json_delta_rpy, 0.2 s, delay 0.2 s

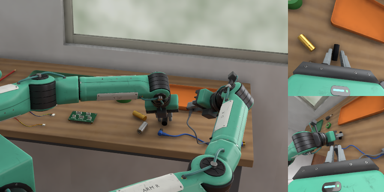R 830 -41 964, 15 83 -54, 70 -47 -53, 13. L 870 107 842, 47 22 -86, 61 -78 13, 28. Camera -264 -823 1736, 65 59 -48, 68 -73 3

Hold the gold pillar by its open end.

{"right": {"grip": 0.00}, "left": {"position": {"x": 0.1, "y": -0.2, "z": 9.2}, "grip": 0.37}}
